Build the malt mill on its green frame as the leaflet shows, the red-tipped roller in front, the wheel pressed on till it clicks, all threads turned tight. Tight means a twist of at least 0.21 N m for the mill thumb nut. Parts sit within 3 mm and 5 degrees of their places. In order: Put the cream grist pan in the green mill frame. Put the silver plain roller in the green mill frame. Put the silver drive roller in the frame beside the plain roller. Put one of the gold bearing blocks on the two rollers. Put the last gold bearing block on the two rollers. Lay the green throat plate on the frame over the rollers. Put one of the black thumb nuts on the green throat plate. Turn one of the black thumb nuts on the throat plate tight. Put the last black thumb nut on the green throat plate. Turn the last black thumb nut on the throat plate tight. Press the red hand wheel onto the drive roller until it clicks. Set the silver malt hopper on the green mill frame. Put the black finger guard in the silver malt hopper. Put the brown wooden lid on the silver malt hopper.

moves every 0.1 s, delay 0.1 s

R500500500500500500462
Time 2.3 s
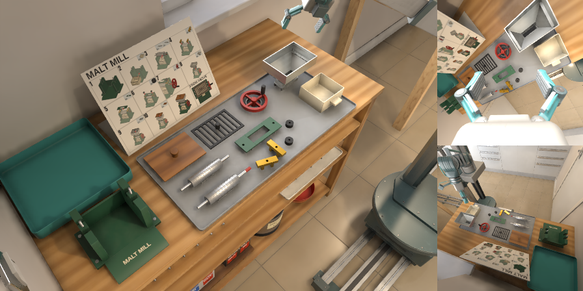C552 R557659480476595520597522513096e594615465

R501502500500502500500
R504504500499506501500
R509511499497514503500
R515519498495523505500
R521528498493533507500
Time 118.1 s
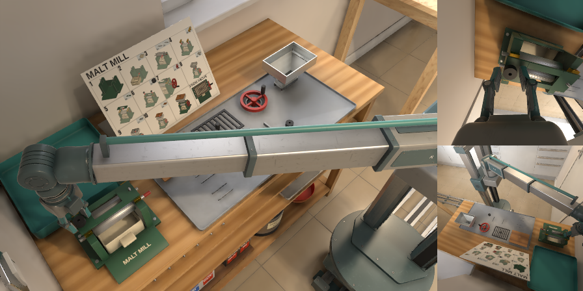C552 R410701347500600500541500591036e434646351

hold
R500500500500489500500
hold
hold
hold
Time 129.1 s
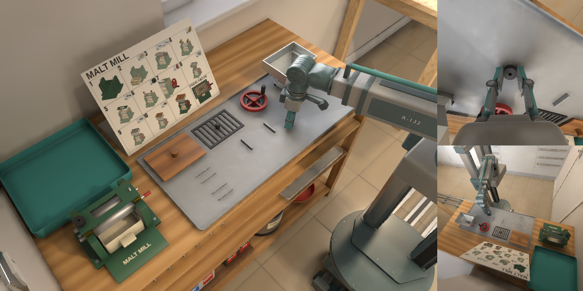C552 R557734455500600500461500408026e579676442

R469470478500475500500
R456471469500464500500
R446474461500455500500
R440478457500451500500
R437480455500449500500
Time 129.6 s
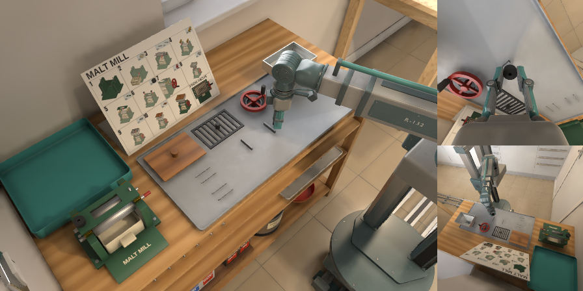C552 R542723444500600500504500400027e567668435

R436481454499448500500
R436481454499447500500
R436481453499447500500
R436481454499447501500
R436481454499448501500
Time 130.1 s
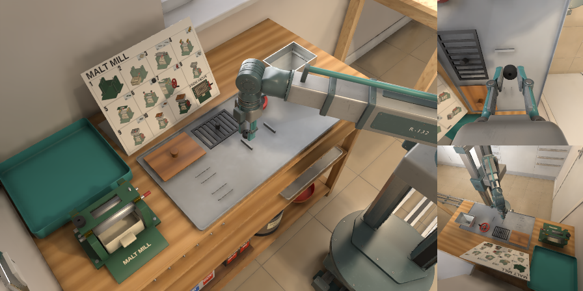C552 R515715426501600500571500430027e541661421

R437481454500448501500
R436482454500448500500
R436481453500447500500
R436481454499447500500
R436481454499447500500
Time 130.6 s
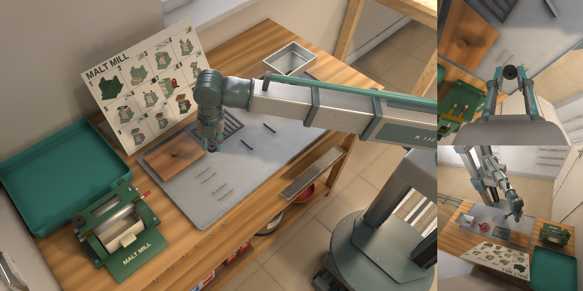C552 R488707407501600500600499497027e515654405

R436481454499447500500
R436481454500447501500
R436481453500448501500
R437481453500448501500
R437481454499448500500
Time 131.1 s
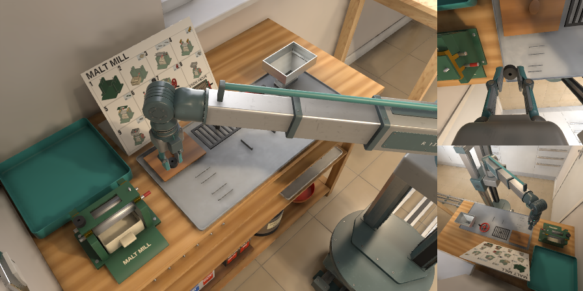C552 R461699388500600500575500567027e489646389

R441483457499451500500
R447484462499456500500
R461489472500467500500
R474492482500478501500
R487496490500488501500
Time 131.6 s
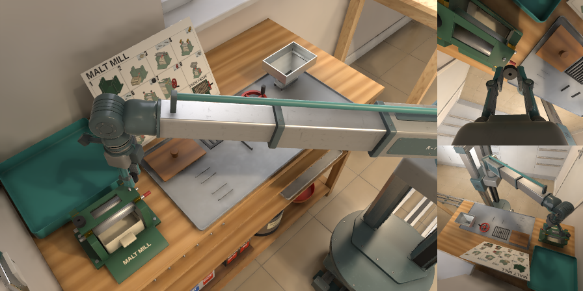C552 R439693373501600500521500598027e465640375

R494498496
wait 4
R500500500
hold
hold
R500502500
R500505500
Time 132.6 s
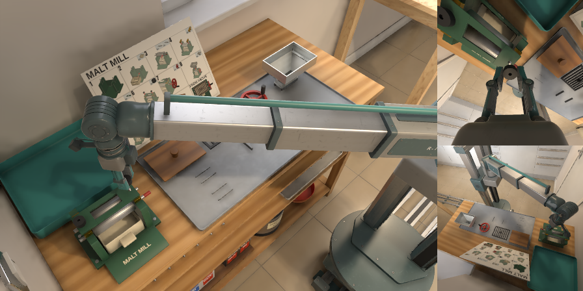C552 R437692371500600500514500599026e462639373

R500510500
R500514500
R500516500
R500516500
R500514500
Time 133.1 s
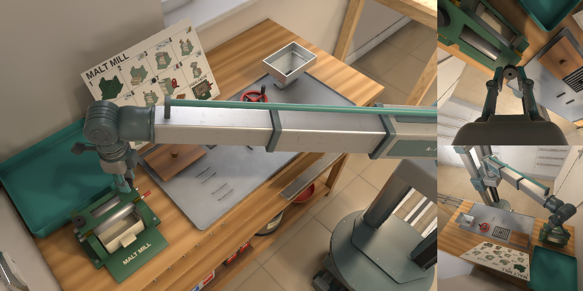C552 R437696371500600500514500599026e462643373

R500511500
R500508500
R500505500
hold
hold
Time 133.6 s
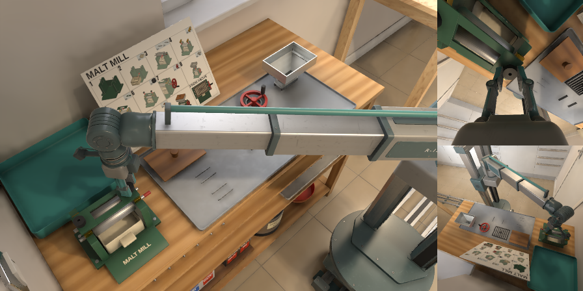C552 R437700371500600500514500599027e462646373

R500502500500525500500
R500502500500550500500
R500501500500570500500
R500501500499576500500
R500501500499578500500
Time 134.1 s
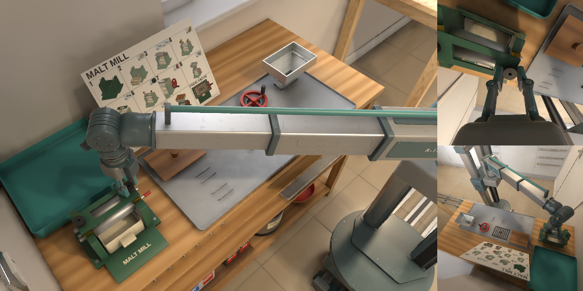C552 R437700371500600500554500584026e462646372

R500501500499579500500
R500501500500579500500
R500501500500579500500
R500501500500579500500
R500501500500579500500
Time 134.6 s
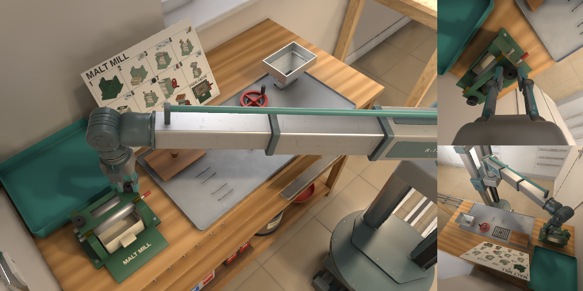C552 R437700371500600500599500489026e462646373

R500501500500579500500
R500501500500579500500
R500501500500579500500
R500501500500579500500
R500501500500579500500
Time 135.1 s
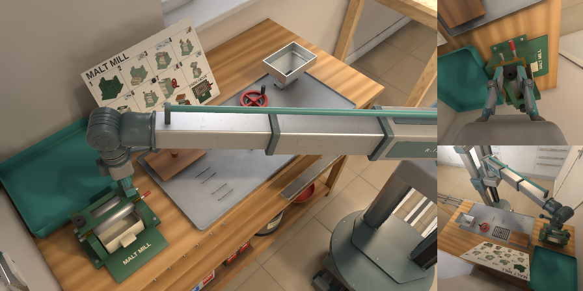C552 R437700371500600500533500406026e462646373

R500501500500578500500
R500501500500578500500
R500501500500578500500
R500501500500579500500
R500501500500579500500
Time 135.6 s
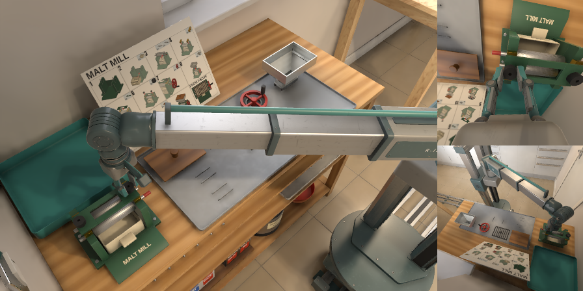C552 R437700371500600500430500429026e462646373

R500501500500579500500
R500501500500579500500
R500501500500579500500
R500501500500579500500
R500501500500579500500
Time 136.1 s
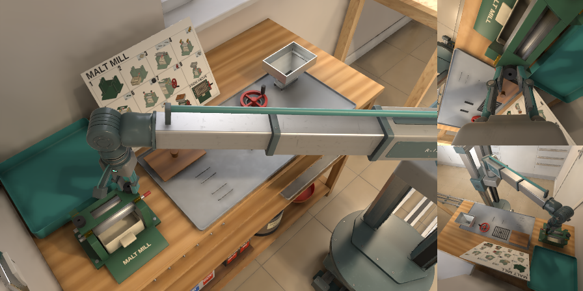C552 R437700371500600500406500533026e462647373

R500501500500574500500
R500501500500554500500
hold
hold
hold
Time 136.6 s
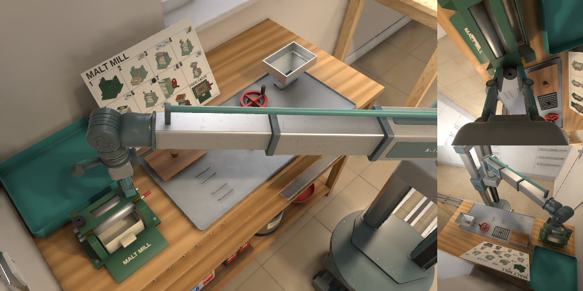C552 R437700371500600500467500594026e462647372

hold
hold
R500501500500475500510
R500501500500450500509
R500501500500430500500
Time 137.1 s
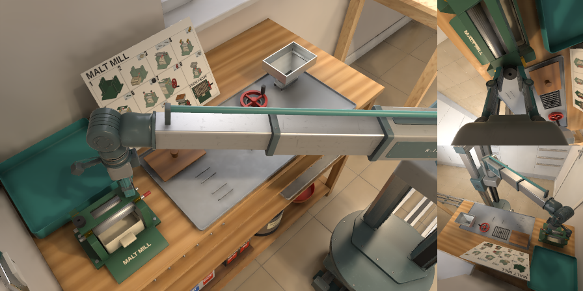C552 R437700371500600500465500594026e462647372

R500500500500423500500
R500499500500422500500
R500499500500422500500
R500500500500422500500
R500500500500421499500
